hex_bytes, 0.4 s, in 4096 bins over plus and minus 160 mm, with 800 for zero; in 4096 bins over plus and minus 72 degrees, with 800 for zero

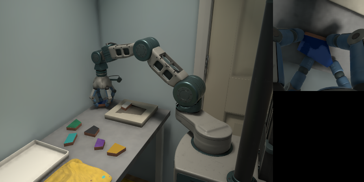R -194 551 1172, 0 100 0, -77 0 -63, 73, tips 0 -46 157, 32 0 157, 0 45 157, -25 0 155. Camera 579, -1 38 92, 100 2 0

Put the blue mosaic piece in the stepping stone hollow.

93578D6607FF7FCA07A3B8008008008008008008008008007F1800808
